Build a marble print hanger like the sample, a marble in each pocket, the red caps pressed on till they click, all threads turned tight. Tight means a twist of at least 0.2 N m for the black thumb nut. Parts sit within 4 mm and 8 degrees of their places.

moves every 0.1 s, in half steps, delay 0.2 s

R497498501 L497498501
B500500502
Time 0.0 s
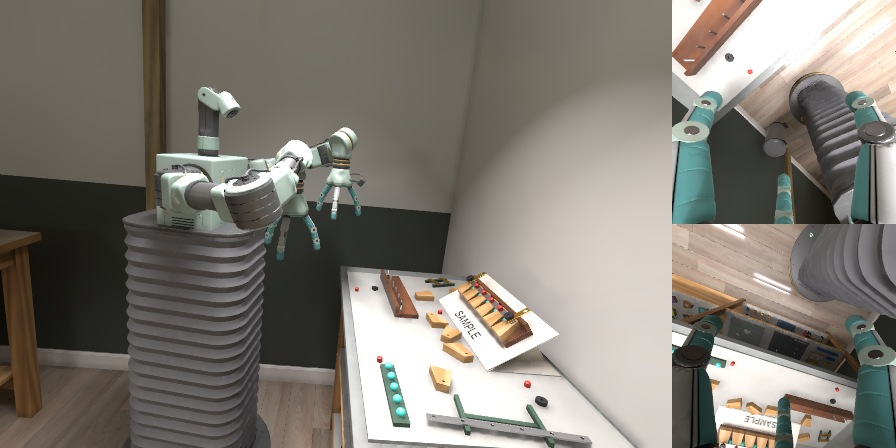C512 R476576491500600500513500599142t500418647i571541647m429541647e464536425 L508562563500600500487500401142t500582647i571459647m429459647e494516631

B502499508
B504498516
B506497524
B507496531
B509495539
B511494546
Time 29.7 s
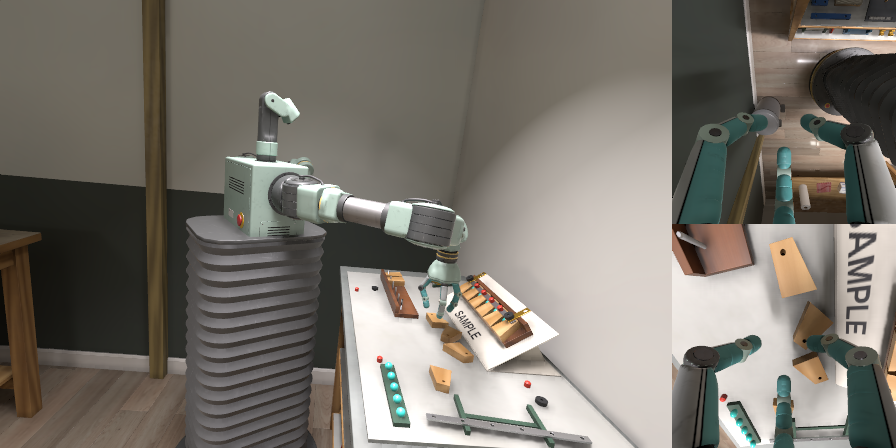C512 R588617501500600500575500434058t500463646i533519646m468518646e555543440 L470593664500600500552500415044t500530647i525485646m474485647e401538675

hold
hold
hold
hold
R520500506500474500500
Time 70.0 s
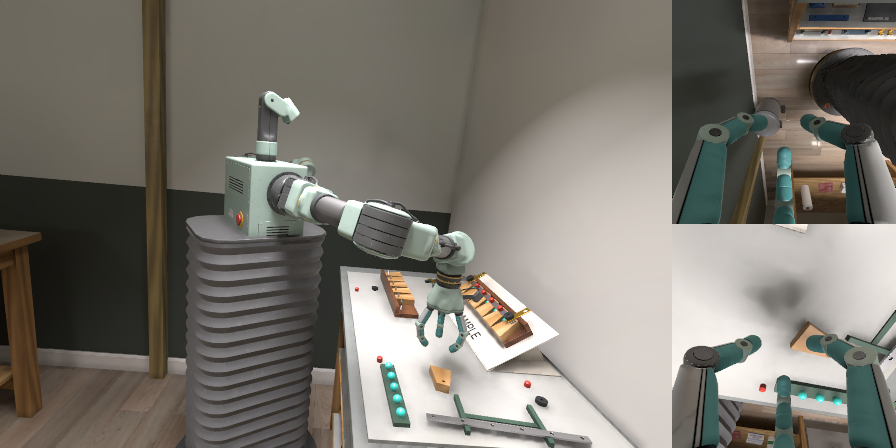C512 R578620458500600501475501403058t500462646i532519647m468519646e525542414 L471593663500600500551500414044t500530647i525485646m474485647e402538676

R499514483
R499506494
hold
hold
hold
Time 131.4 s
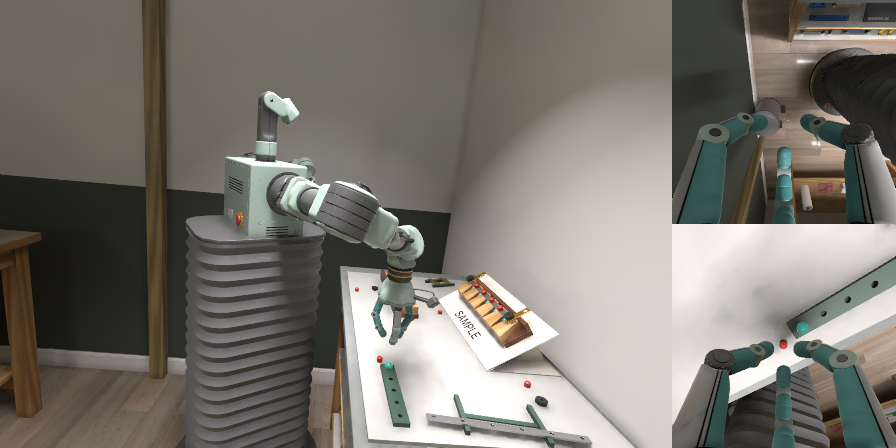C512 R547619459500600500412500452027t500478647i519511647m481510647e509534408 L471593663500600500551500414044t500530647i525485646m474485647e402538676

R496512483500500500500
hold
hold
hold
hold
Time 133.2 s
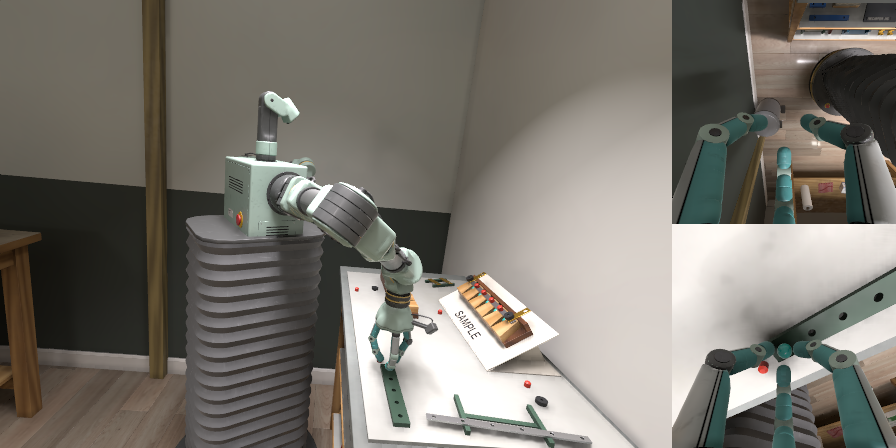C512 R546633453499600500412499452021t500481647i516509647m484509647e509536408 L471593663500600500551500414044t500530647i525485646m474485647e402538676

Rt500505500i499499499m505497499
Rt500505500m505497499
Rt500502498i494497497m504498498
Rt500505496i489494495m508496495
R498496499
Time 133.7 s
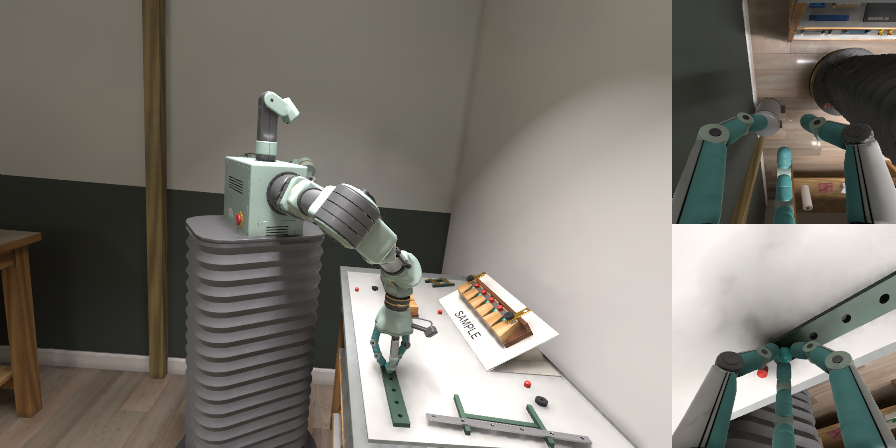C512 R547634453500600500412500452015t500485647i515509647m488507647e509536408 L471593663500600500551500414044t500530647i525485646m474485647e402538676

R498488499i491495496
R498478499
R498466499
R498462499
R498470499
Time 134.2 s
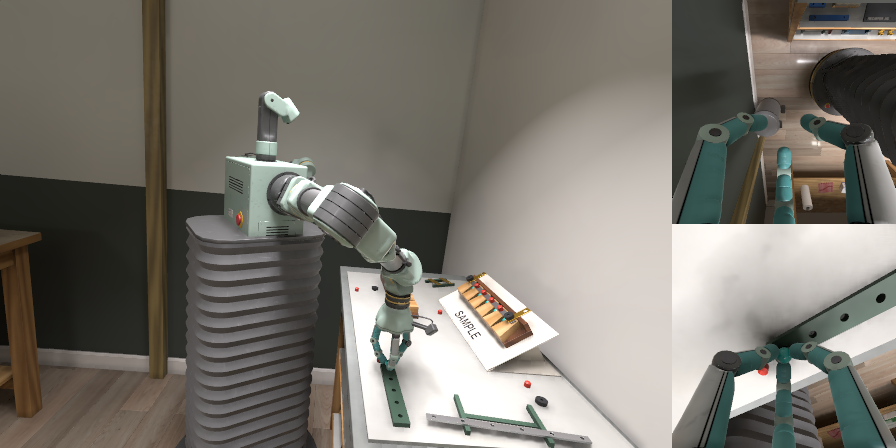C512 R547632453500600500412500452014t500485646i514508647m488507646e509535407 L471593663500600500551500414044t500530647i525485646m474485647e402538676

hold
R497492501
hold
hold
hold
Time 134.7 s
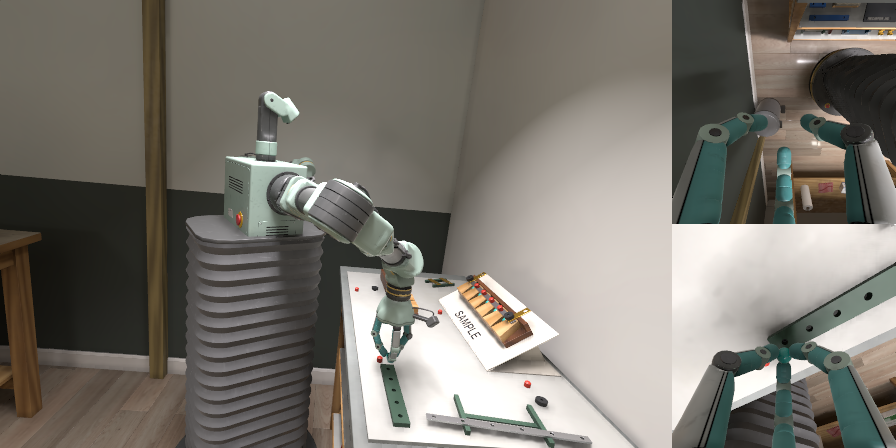C512 R547627453500600500412500452014t500485646i514508647m488507646e507534407 L471593663500600500551500414044t500530647i525485646m474485647e402538676

R504488534
R510478573500502500500
R518474619500504500500
R523480646
R526486659500504500500
R527490665501504498500
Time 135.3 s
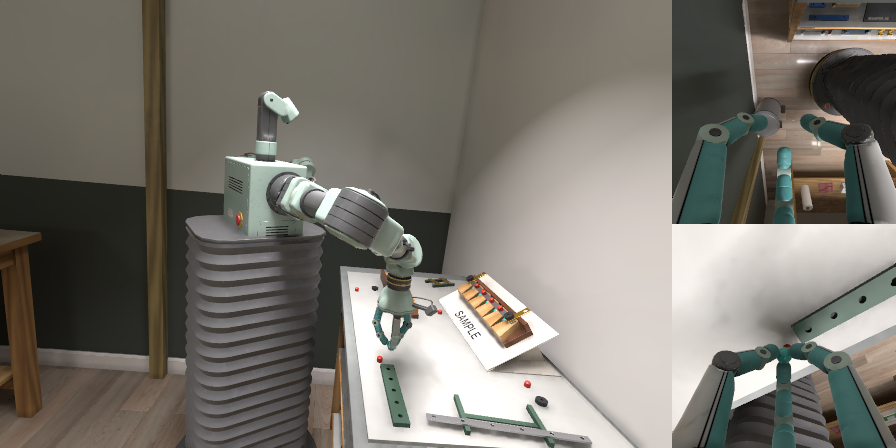C512 R549624469500600500412500453014t500485646i514508647m488507646e519539411 L471593663500600500551500414044t500530647i525485646m474485647e402538676

R526492667501506498500
R523492667e644560634
R523492667500506500500e636546647
R525490668
R526492667500504500500
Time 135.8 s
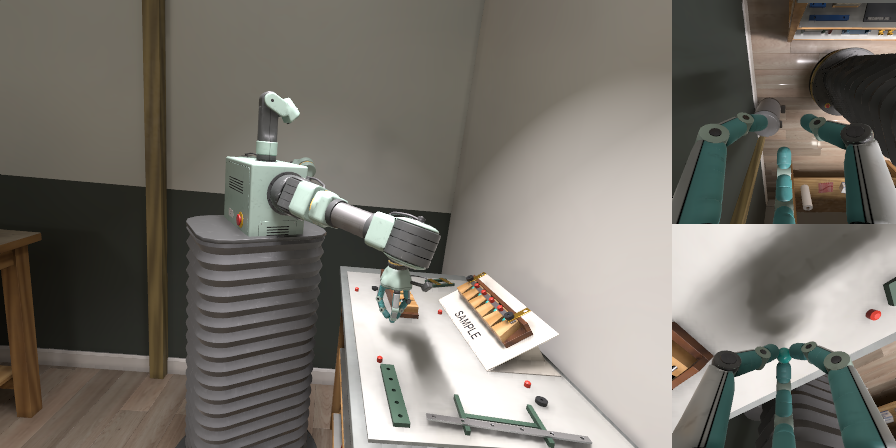C512 R555623504500600500410500456014t500485646i514508647m488507646e550553435 L471593663500600500551500414044t500530647i525485646m474485647e402538676

R526492667501504498500
R524492666501506498500
R524492666
R524492666501504498500
R526492667501504498500
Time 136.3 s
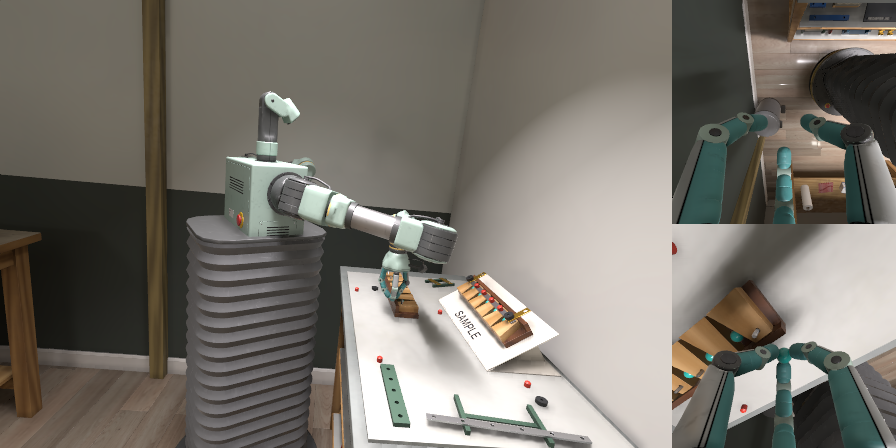C512 R560622536500600500409500459014t500485646i514508647m488507646e565557463 L471594664500600500551500414044t500530647i525485646m474485647e402538676

R526490667503504499500
R524492666502504501500t500506497i490494495m508496496
R525492664502504501500t500507497i489494494m509496495
R524492661501506498500t500508497i488493494m510495495
R523492648
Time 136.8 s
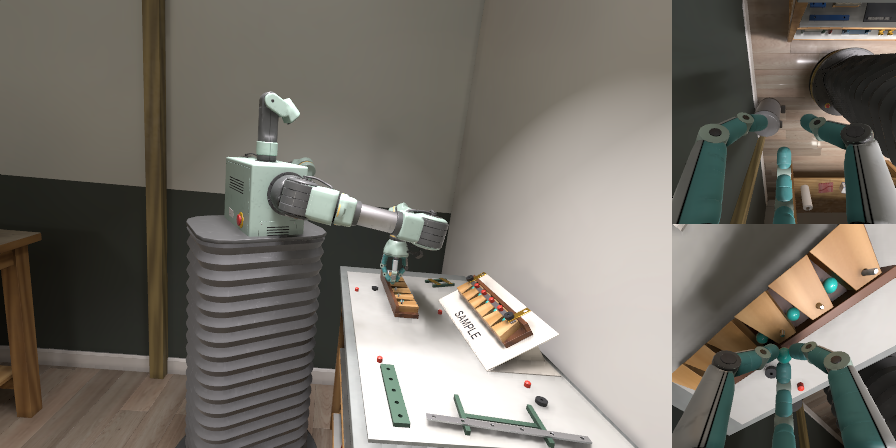C512 R566621575499600500407499462013t500485646i514507647m488507646e570558505 L471594664500600500551500414044t500530647i525485646m474485647e402538676

R519496629501504498500
R516502596
R511510564
R507512533
R502510511t500505498i492495496m507497497
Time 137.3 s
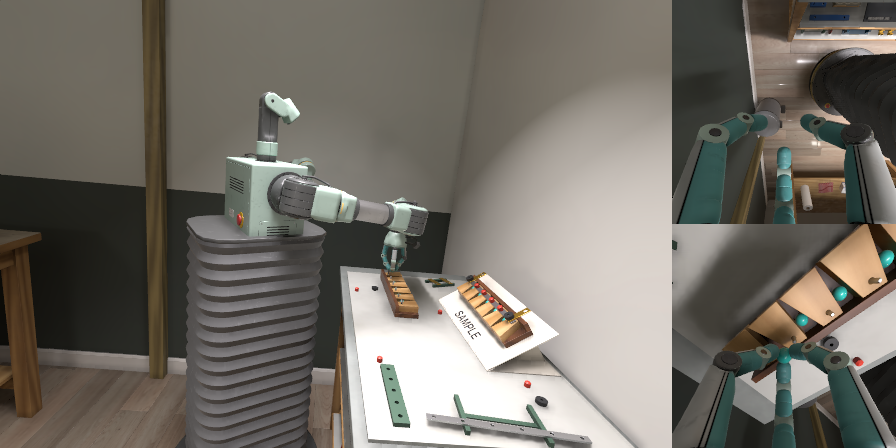C512 R570621600500600499407499464013t500485646i513507647m488507646e565557528 L471594664500600500551500414044t500530647i525485646m474485647e402538676

hold
hold
hold
hold
hold
hold
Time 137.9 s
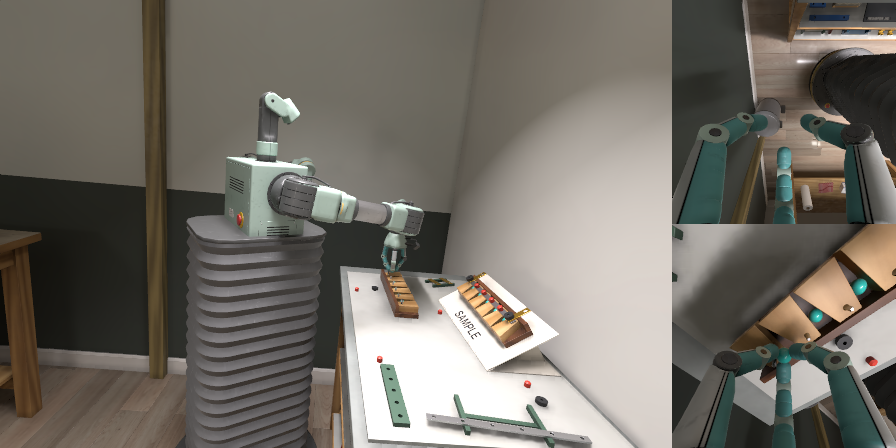C512 R570623603500600500407500464014t500485646i513507647m488507646e562558533 L471594664500600500551500414044t500530647i525485646m474485647e402538676

R499496494
hold
hold
hold
R499498497
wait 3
R498508496
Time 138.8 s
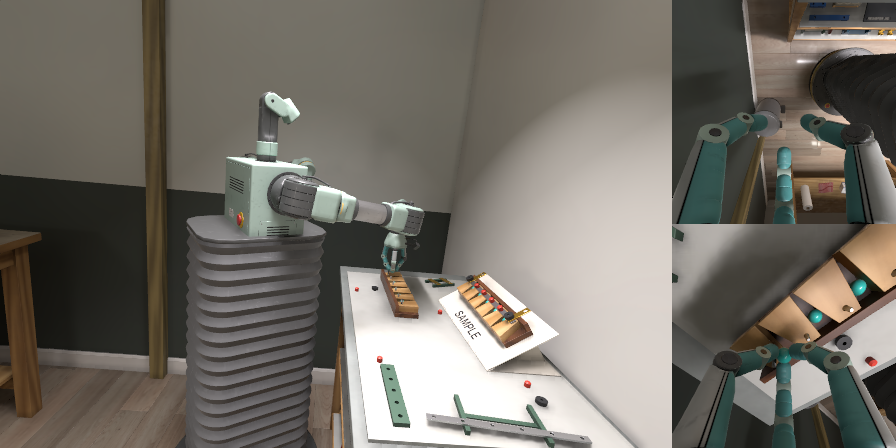C512 R570623603500600500407500464014t500485646i513507647m488507646e563558533 L471594664500600500551500414044t500530647i525485646m474485647e402538676

R496516495
R495520497
R498516496
R498510496
hold
hold
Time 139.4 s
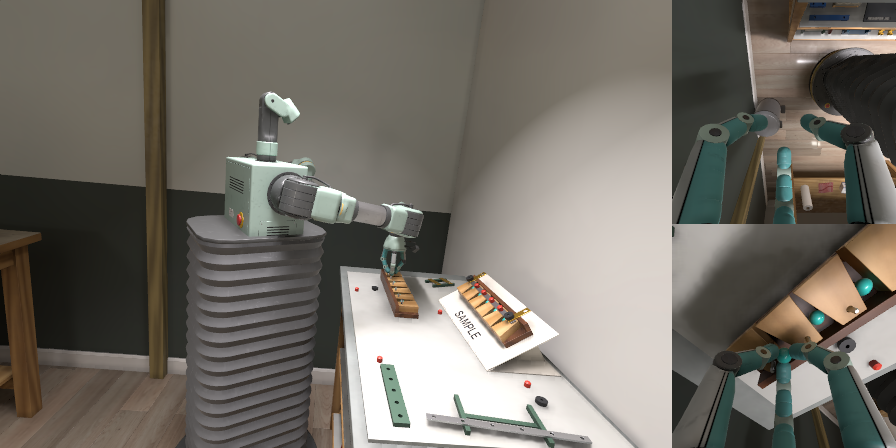C512 R570626603500600500407500464014t500485646i513507647m488507646e562560533 L471594664500600500551500414044t500530647i525485646m474485647e402538676

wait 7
R498498499
hold
hold
hold
hold
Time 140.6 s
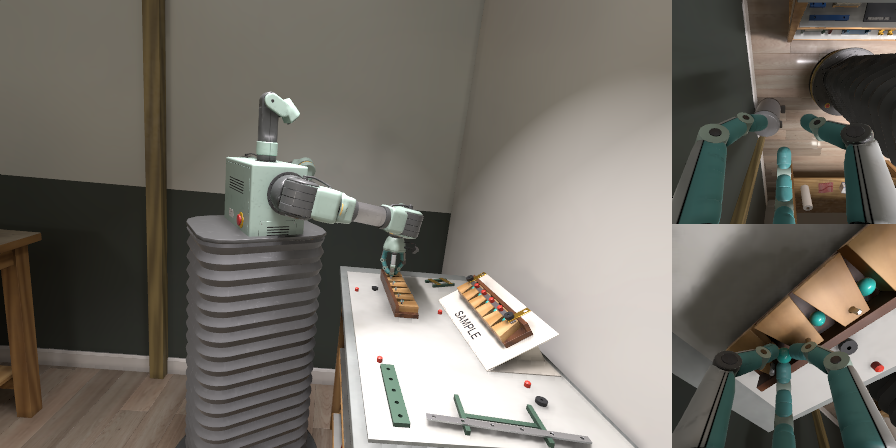C512 R570627603500600500407500464014t500485646i513507647m488507646e562560533 L471594664500600500551500414044t500530647i525485646m474485647e402538676

Rt500503498i496498498m504498498
Rt500499500i499500500m501500500
Rt500498500i501501500m499501500
Rt500497500i502501500m497502500
Rt500497500i503501500
Ri502501500m497502500
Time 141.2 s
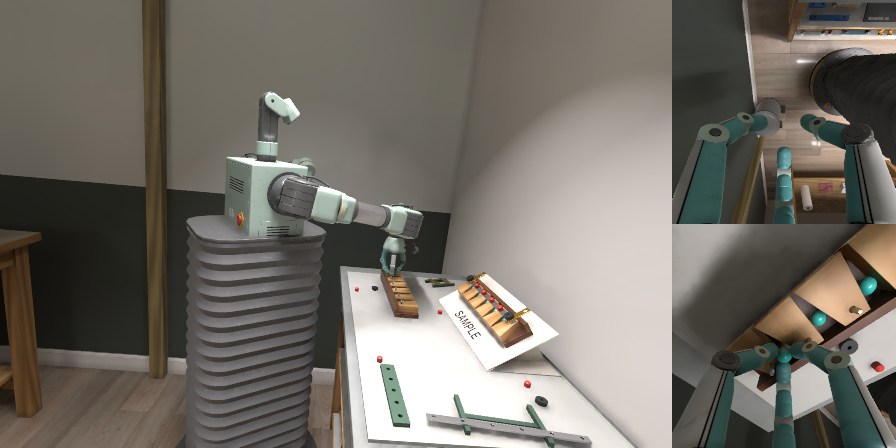C512 R570627603500600500407500464017t500483646i515508647m487507647e562561533 L471594664500600500551500414044t500530647i525485646m474485647e402538676

hold
hold
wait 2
R501474479500496500500
R504454457500490500500
R512452415500476500500
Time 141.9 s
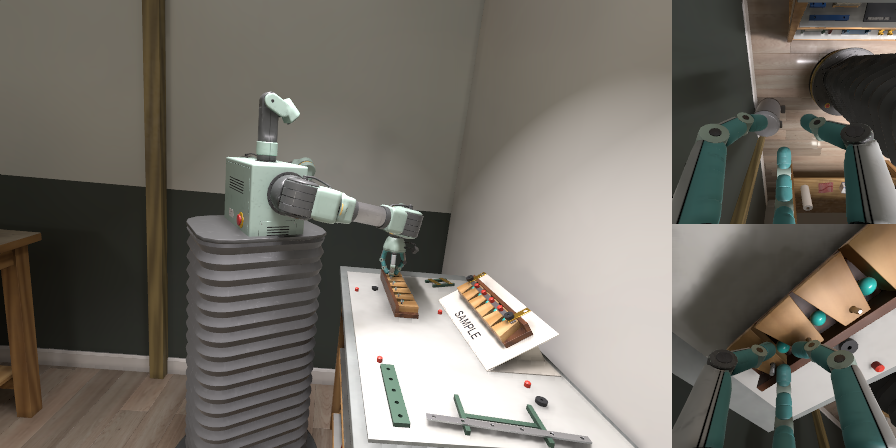C512 R570627603500600500407500464022t500480646i517509647m483509647e562561533 L471594664500600500551500414044t500530647i525485646m474485647e402538676

R517470375500462500500t500496500i503503500m496502500
R521486347500454500500t500492500i507505500m493505500
R523494336500450500500
R523496336500448500500t500495500m495503500
R523498336499448502500e507490350
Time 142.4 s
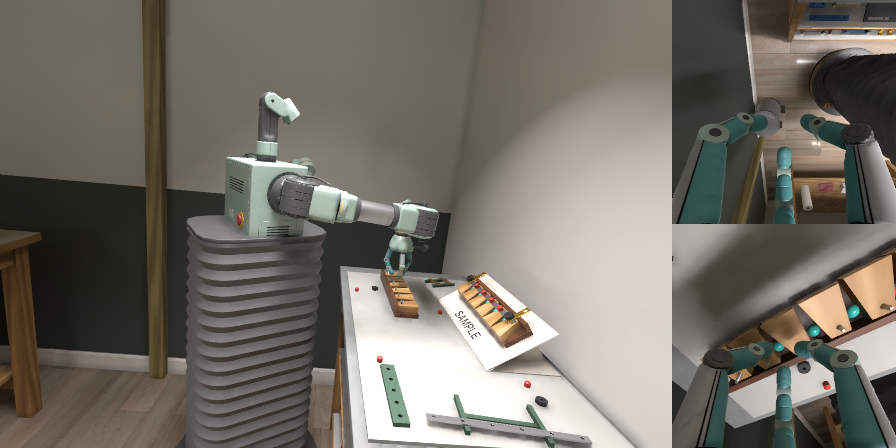C512 R573620582501600500417501445032t500475646i521512647m479512647e569555515 L471594664500600500551500414044t500530647i525485646m474485647e402538676

R522498338499448502500
R520498337499448502500
R521498335500448500500
R523498336500448500500
R523498336500448500500
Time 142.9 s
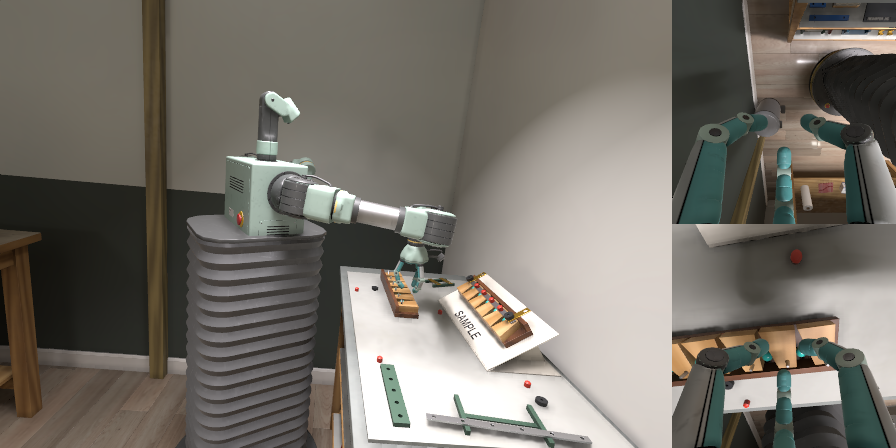C512 R579620545500600500446500416039t500472646i524514647m476514647e570551475 L471594664500600500551500414044t500530647i525485646m474485647e402538676

R523498336499448502500
R522498338500448500500
R522498338500448500500
R522498338498446499500
R522498338498446499500
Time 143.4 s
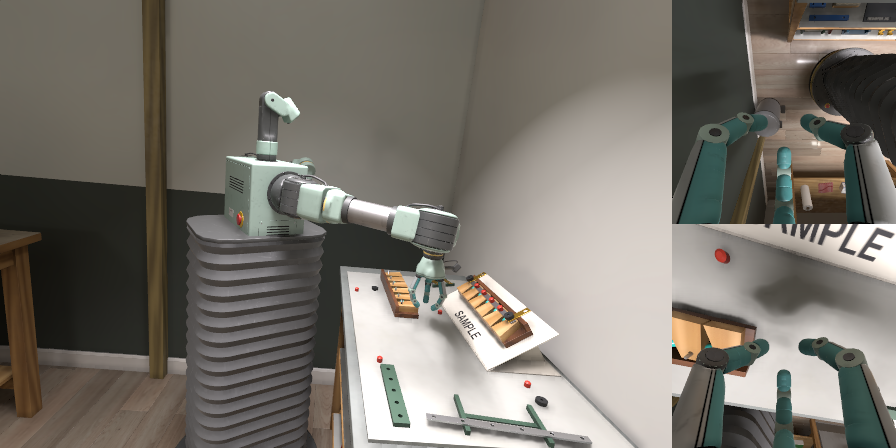C512 R584620510500600501481501402039t500472646i524514647m476514647e558547446 L471593663500600500551500414044t500530647i525485646m474485647e402538676

R522498338498446499500
R522498338500448500500
R522498338500448500500
R523498339500448500500
R522498338498446499500
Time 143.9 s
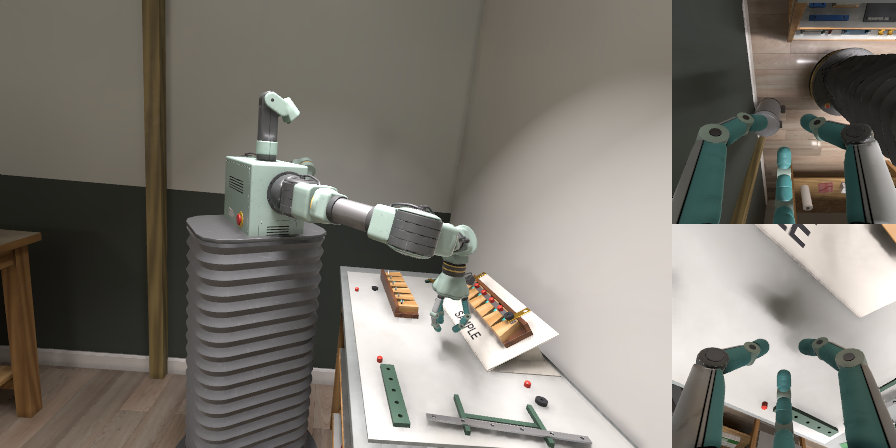C512 R589620480500600501515501401039t500472646i524514647m476514647e545545429 L471593663500600500551500414044t500530647i525485646m474485647e402538676

R522498338498446499500
R522498338498446499500
R520498339498448499500
R522498340498448499500
R520498344498448499500
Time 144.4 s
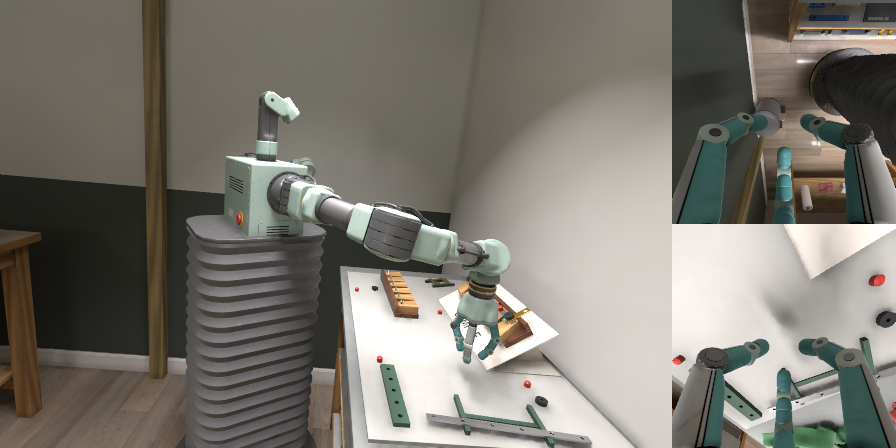C512 R595620442500600501554501416039t500472646i524514647m476514647e531544417 L471593663500600500551500414044t500530647i525485646m474485647e402538676

R518502357498452499500
R515506377498458499500
R512514408498468499500
R508520436498478499500
R503518466
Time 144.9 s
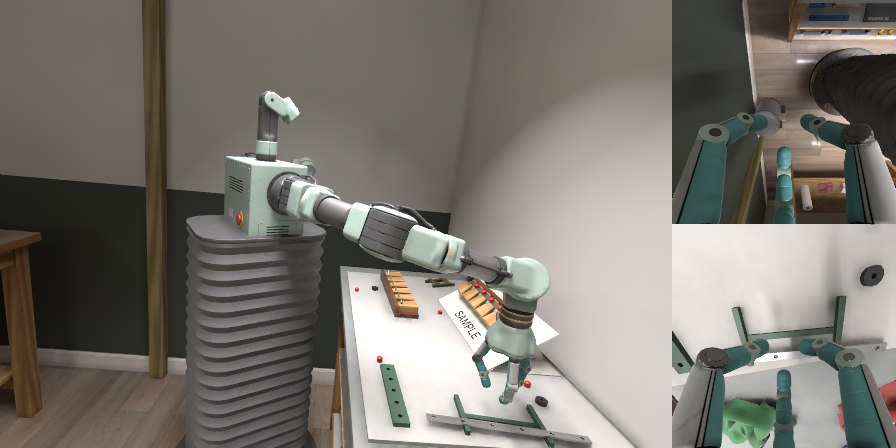C512 R599622414500600501578500437039t500472646i524514647m476514647e531545418 L471593663500600500551500414044t500530647i525485646m474485647e402538676

R500512486
hold
hold
R497496501500500500500
hold
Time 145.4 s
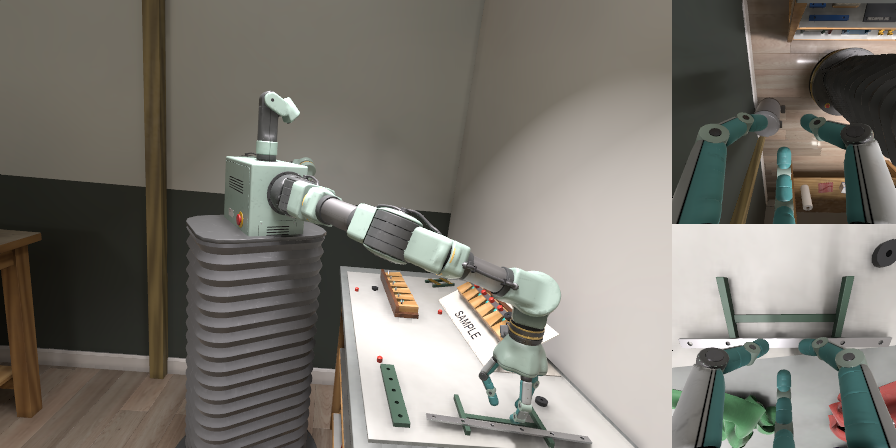C512 R600625409500600500581500441039t500472646i524514647m476514647e533545419 L471593663500600500551500414044t500530647i525485646m474485647e402538676

hold
hold
hold
hold
R495496504
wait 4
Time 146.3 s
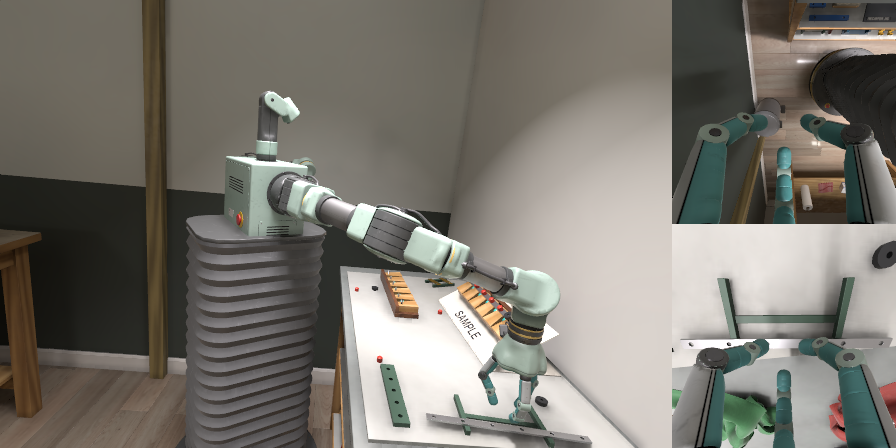C512 R599625410500600500581500441039t500472646i524514647m476514647e532545419 L471593663500600500551500414044t500530647i525485646m474485647e402538676

R501522503
R502546504499498502500
R502558504
R502550504
R499534502
R497518501t500504500i495497499m504498500
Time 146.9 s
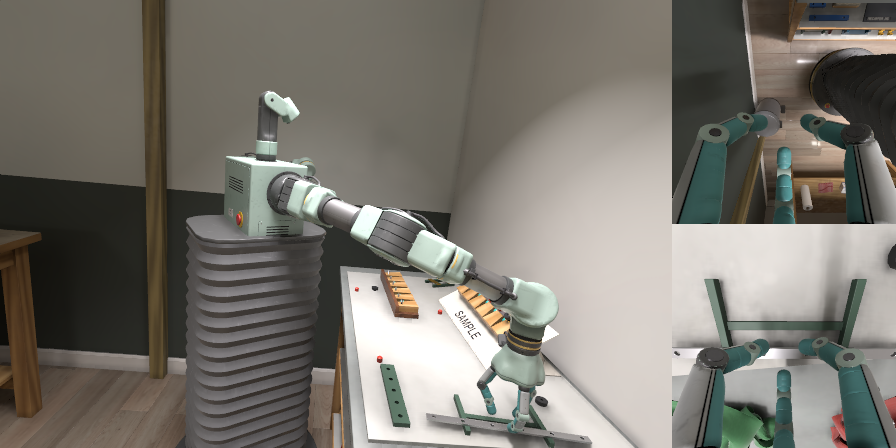C512 R600632410499600500581501442039t500472646i524514647m476514647e535547421 L471593663500600500551500414044t500530647i525485646m474485647e402538676

Rt500510500
Rt500505500i495497500m505497500
Rt500505500i496497500m505497500
Rt500503500i496498500m505497500
Rt500502499i498499499m502499499
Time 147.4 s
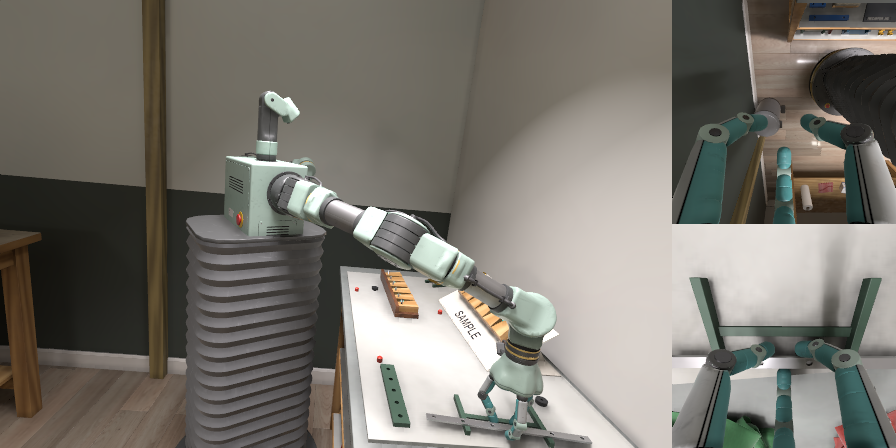C512 R600636410499600500581500442027t500479647i519511647m480511647e537548422 L471593663500600500551500414044t500530647i525485646m474485647e402538676

Rt500505498i494497497m506497497
Rt500503499i496498498m504497498
Rt500503499m504497498
R497486501m505497498
R497476501t500502499
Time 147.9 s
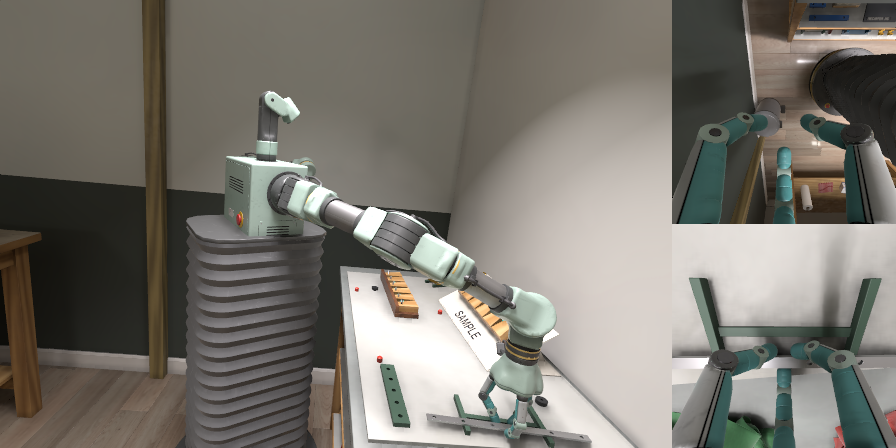C512 R600636410499600500581500442020t500483646i515508645m483510646e537548422 L471593663500600500551500414044t500530647i525485646m474485647e402538676

R497464501
R497460501i497500500
R497466501i497500499
Ri496500499
Rm505496498
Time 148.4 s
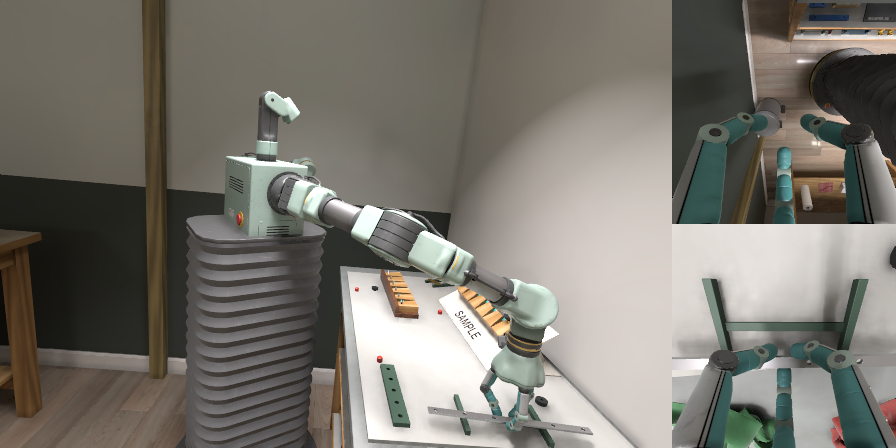C512 R600630410499600500581500442020t500483645i515508646m483510646e535547421 L471593663500600500551500414044t500530647i525485646m474485647e402538676

hold
hold
R492484535501508498500i497499499m505497498
R485474571501518498500
R477470609498528499500
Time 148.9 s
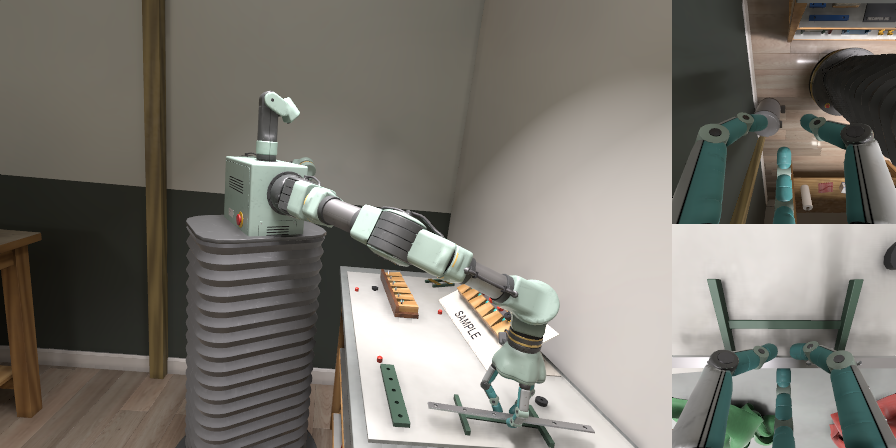C512 R600629411499600500581500441020t500483645i514508645m482510646e534546420 L471593663500600500551500414044t500530647i525485646m474485647e402538676

R472476627498534499500
R471482636498536499500
R472488639500536500500
R472490639502538501500
R474490640502538501500
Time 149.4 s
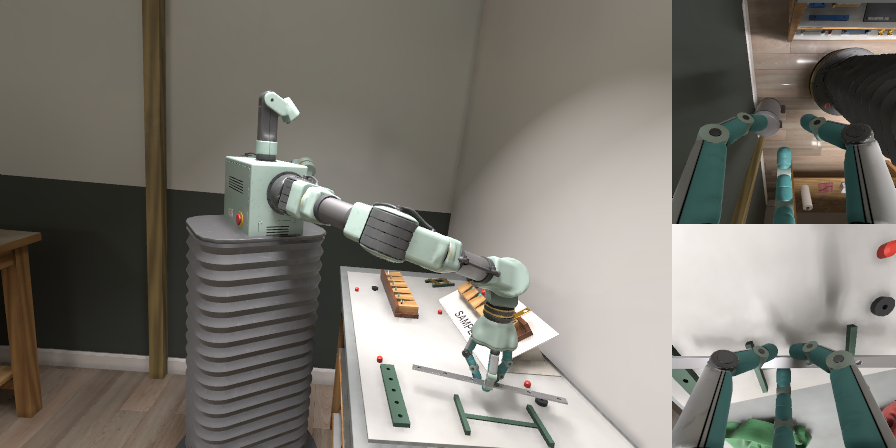C512 R596625433500600499568499426019t500483645i514507645m482510646e530544417 L471593663500600500551500414044t500530647i525485646m474485647e402538676

R472490639500538500500
R472490639500536500500
R470490638501536498500
R472492639501538498500e557508544
R472492639500538500500i497500499
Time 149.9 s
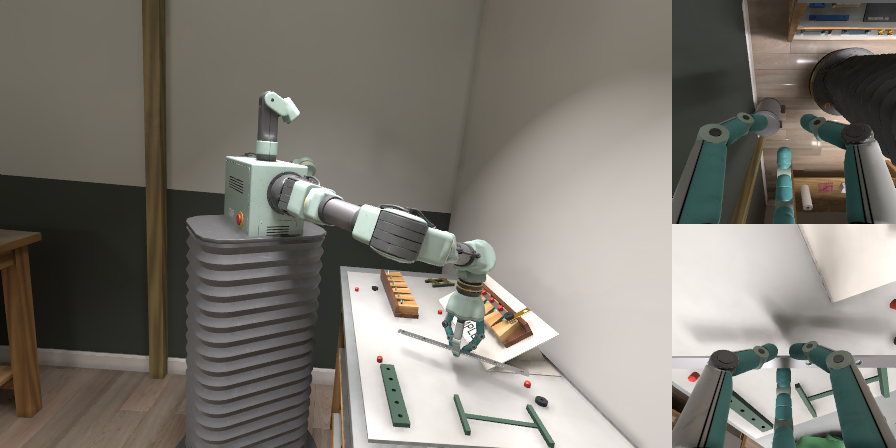C512 R590624463500600499546499411019t500483645i514507645m482510646e536546421 L471593663500600500551500414044t500530647i525485646m474485647e402538676

R472490639500538500500
R473490637500538500500
R472490639500536500500
R473490637500536500500
R470490638500536500500
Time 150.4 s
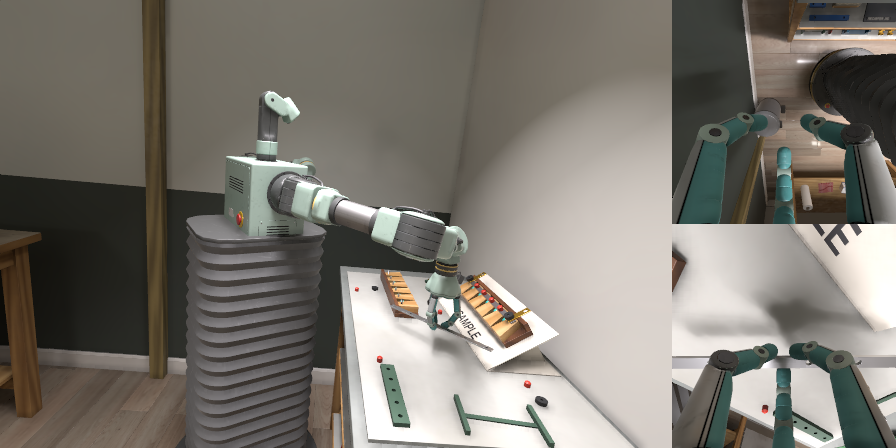C512 R584622495500600499518499402019t500483645i514507645m482510646e551548436 L471593663500600500551500414044t500530647i525485646m474485647e402538676

R471490636500538500500
R470490638502538501500
R473490637500538500500t500502499i497501499
R473490637500538500500
R473492637500536500500
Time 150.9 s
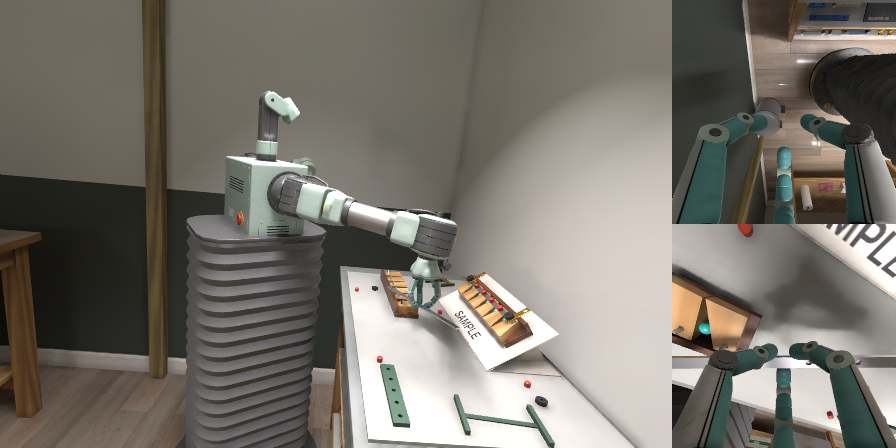C512 R579621521500600498494498400019t500483645i514507645m482510646e561552452 L471593664500600500551500414044t500530647i525485646m474485647e402538676

R473492637500536500500i498499499
R471492636500536500500
R471492636500536500500
R473492630501536498500
R476494622501532498500i497500499
